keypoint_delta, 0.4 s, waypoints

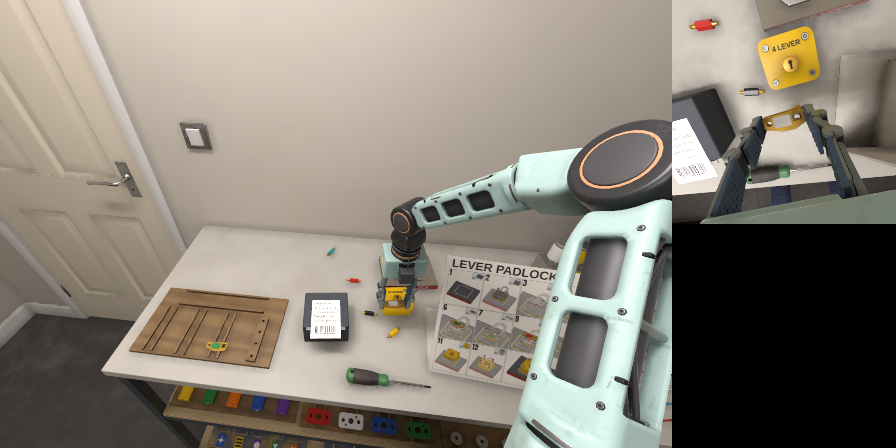R 154 661 489, -1 100 1, 100 1 2, 54. Base. Camera 774, 0 63 77, 100 0 0

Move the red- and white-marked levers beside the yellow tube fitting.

R478550428509500499490500499 B500500500
